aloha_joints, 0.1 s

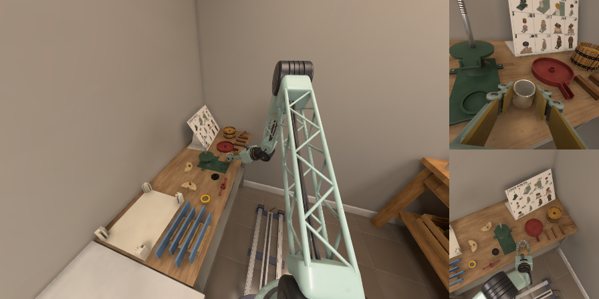R joints 27 58 109 119 51 13, 933 -192 862, 76 39 -53, 46 -89 0, 50. Torso joints 155. Base. Head -20 36. Camera 62 180 1601, 76 -28 -58, -34 -94 0
[0.463, 1.012, 1.904, 2.070, 0.891, 0.234, 0.29, 0.155, 0.000, 0.000, 0.000, -0.351, 0.621]

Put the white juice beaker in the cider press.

[0.462, 1.007, 1.910, 2.071, 0.891, 0.232, 0.23, 0.155, 0.000, 0.000, 0.000, -0.351, 0.621]
